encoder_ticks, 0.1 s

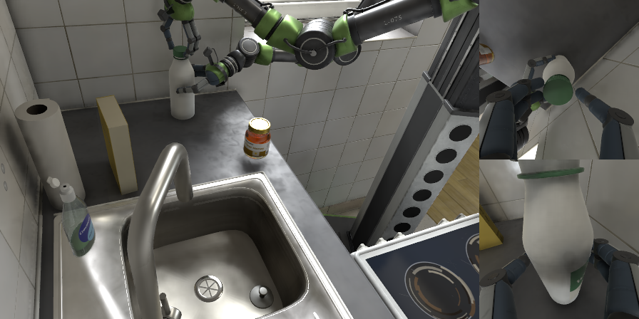R joints -16 17 78 58 -39 40, 750 18 1105, 93 14 -34, 15 -99 2, 65, tips 0 -40 145, 12 41 146, -12 43 146. L joints -16 49 69 9 -79 166, 750 18 1223, 0 1 -100, 86 -51 0, 48, tips 0 34 145, 12 -31 146, -12 -32 147. Torso joints 801. Camera 567 1010 1675, -2 -75 -66, -100 -4 8
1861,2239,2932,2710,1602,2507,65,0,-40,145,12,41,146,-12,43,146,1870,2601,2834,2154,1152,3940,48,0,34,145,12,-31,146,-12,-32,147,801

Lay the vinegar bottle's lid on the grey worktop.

1861,2240,2931,2708,1602,2508,50,0,-15,139,12,22,143,-12,22,143,1895,2622,2791,2314,1104,3701,57,0,38,145,12,-37,146,-12,-36,147,801
